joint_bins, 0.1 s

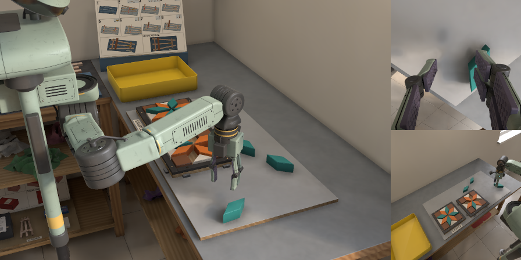R joints 96 97 -78 112 -78 98 -25, 574 -281 103, 0 1 -100, 68 -73 -1, 52. Torso joints 618. Base. Camera 108 -1287 886, 31 81 -49, 93 -36 -1

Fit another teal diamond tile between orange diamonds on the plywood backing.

128 125 125 120 124 127 111 111 128 128 128 128
